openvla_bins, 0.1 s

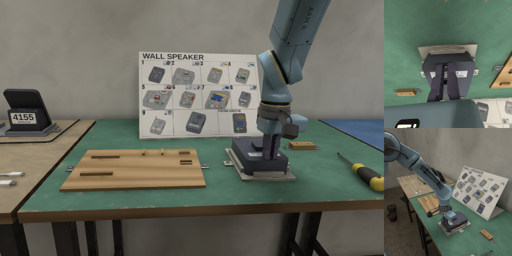R 176 59 576, -3 95 31, -97 6 -25, 8. Base. Camera 1091, 3 -95 -31

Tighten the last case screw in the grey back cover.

128 128 129 127 170 142 19 128 128 128
